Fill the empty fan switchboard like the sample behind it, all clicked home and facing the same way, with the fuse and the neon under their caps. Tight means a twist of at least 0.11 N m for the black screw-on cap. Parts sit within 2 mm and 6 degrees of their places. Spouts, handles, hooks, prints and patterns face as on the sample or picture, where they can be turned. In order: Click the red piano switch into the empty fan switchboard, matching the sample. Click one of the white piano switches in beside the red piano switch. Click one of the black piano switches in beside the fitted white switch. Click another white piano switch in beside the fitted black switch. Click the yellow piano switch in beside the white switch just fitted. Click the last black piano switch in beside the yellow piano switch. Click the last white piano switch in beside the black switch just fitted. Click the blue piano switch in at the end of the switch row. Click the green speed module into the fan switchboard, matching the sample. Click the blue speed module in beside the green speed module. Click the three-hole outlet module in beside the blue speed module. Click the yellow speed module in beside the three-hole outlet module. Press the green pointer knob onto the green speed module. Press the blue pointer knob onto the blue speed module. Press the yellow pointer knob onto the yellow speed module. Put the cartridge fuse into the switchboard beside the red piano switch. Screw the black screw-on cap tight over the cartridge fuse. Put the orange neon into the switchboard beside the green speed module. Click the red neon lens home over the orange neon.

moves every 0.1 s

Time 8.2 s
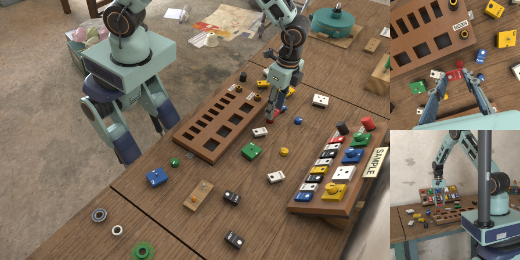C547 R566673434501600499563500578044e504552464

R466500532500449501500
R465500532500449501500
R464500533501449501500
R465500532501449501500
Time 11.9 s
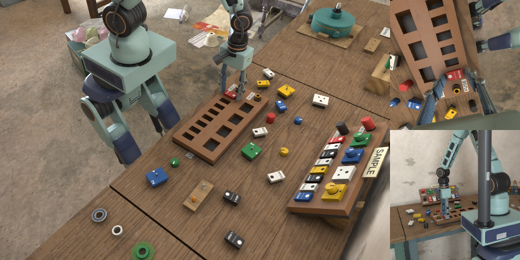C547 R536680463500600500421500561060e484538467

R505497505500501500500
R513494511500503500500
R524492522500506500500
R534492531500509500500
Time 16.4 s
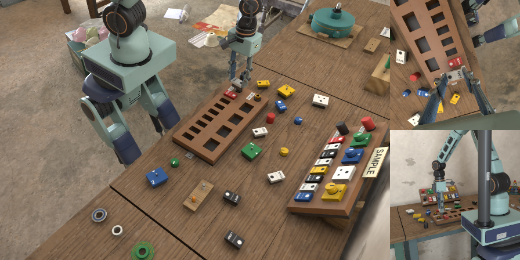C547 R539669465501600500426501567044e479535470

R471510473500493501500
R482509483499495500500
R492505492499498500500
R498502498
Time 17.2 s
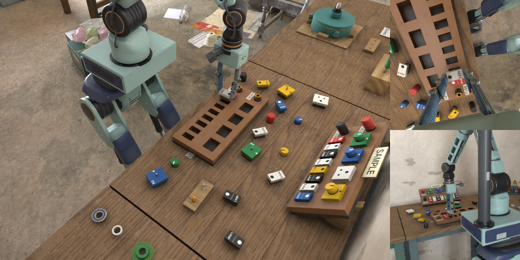C547 R530673456501600500421501561044e476535467

R500508499
R500509500
R500511500
R500513500
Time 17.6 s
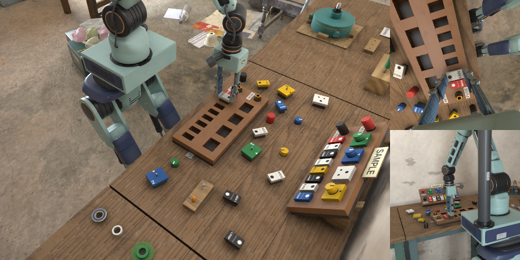C547 R530677456501600500420500560044e479536466

R500514501
R500515501
R500515500
R500514500
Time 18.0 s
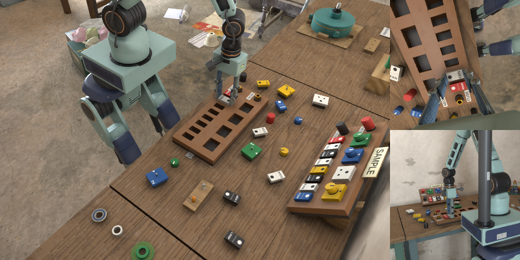C547 R530681456501600500420501561044e482538465

hold
hold
R500506500
R500499500
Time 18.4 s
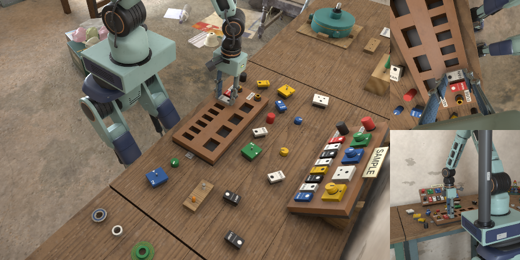C547 R530681456501600500420501560044e482538465

R500498500
hold
hold
R500498500500500500515
hold
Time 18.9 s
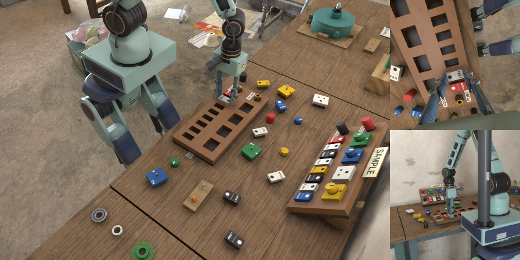C547 R530680456501600500420501560046e482538465

hold
hold
hold
hold
R500496496
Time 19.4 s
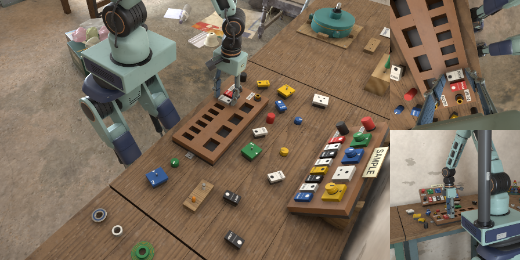C547 R530680456501600500420501561060e481537465

R500489489
R500487475500499500500
R500490459500498500500
R500495446500498500500
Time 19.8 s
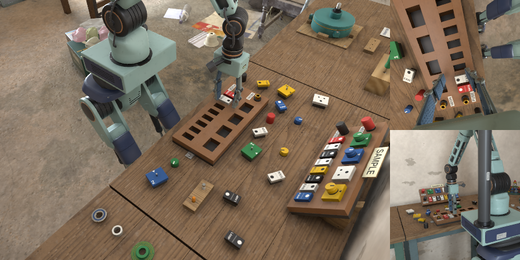C547 R530675446501600500419501559060e478536462

R499498441500498501500
R499500439500498500500
R500501439500498500500
R499500438499498500500
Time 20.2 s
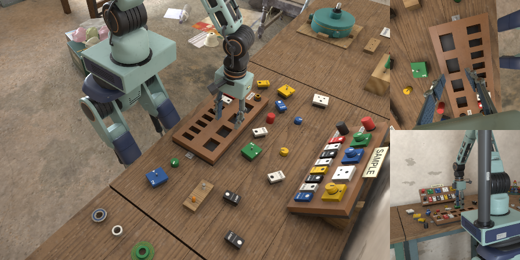C547 R530675420500600501418500557060e478541450

R500500439499497500500
R500500439e504516473
R499501439499498500500e504517473
R499500439499497500500e503519471
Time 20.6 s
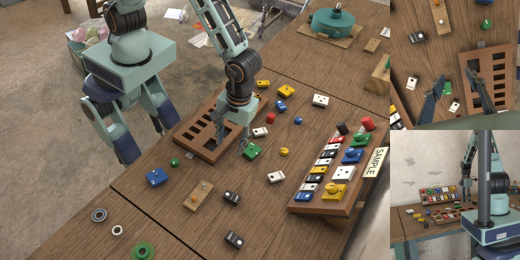C547 R529675393500600500416499554060e480548437

R500500439e502522470
R500501440499498499500e502524471
R500502443499498499500
R500504453499498499500
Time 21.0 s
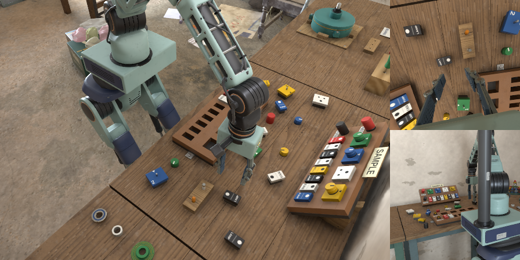C547 R529675367500600500414500551060e481559424

R500509469
R500509483
R500504494499500500500
hold
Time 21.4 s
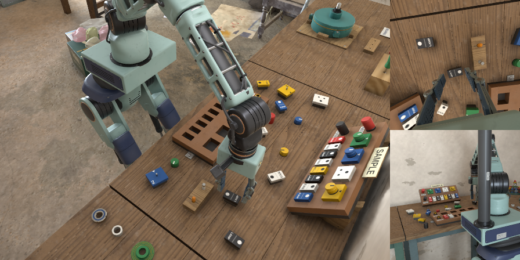C547 R528678358500600500413500550060e482565418

hold
hold
R501505501500499500500
R501510501
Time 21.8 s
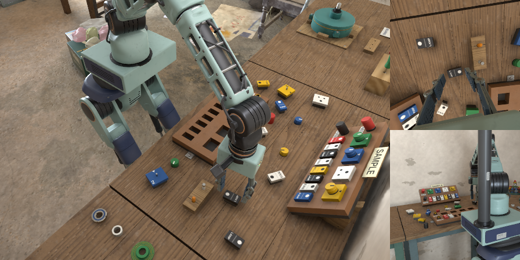C547 R528679358500600500413500549060e482565419

R501512501
R500510500
R500508500
R500505500
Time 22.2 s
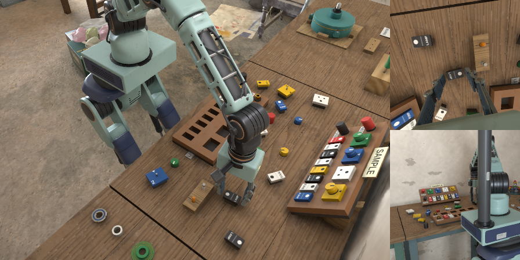C547 R529683359500600500413500549060e483567417

R500502500
hold
R500501500499500500474
hold
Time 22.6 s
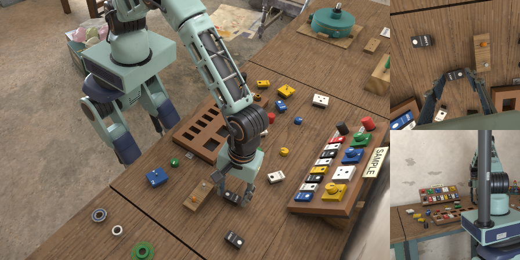C547 R529684359500600499413501549056e483567417

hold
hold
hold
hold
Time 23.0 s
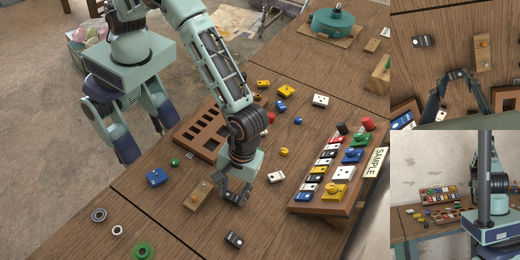C547 R529684359500600499413501549044e483567418

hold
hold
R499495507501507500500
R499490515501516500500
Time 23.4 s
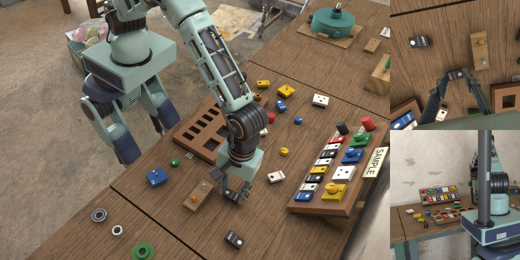C547 R528683361500600500417500555044e483566418

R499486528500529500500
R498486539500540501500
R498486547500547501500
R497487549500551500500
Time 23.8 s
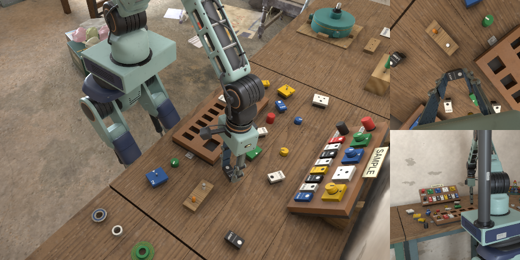C547 R528677378500600499464501593046e484555431

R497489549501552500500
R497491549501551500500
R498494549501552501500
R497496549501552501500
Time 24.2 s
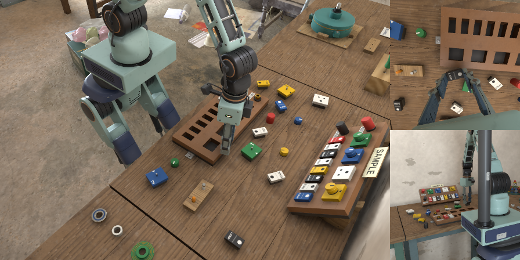C547 R527673399500600499540501592044e485545448

R497498549501552500500
R497499548501551500500
R498500548501552500500
R498500550501553501500
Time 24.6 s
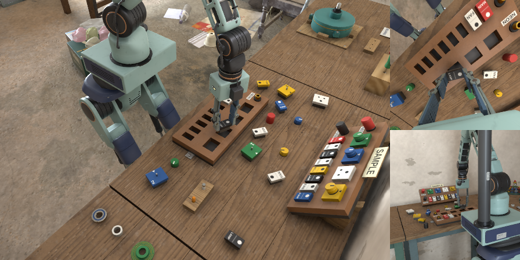C547 R526673420501600499593500538044e485539463

R497500549501552501500
R497500549500552500500e495493533
R497500547500550500500e493494532
R498500544501546500500
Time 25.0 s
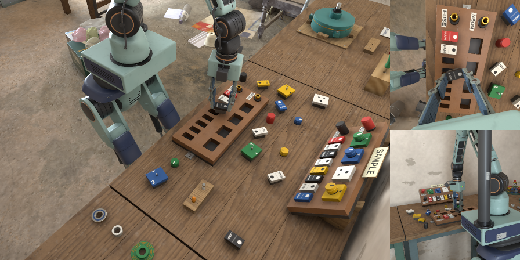C547 R525673441501600499593499464044e482536477

R499500533501535500500
R499500521501522500500
R499500510501511500500
hold
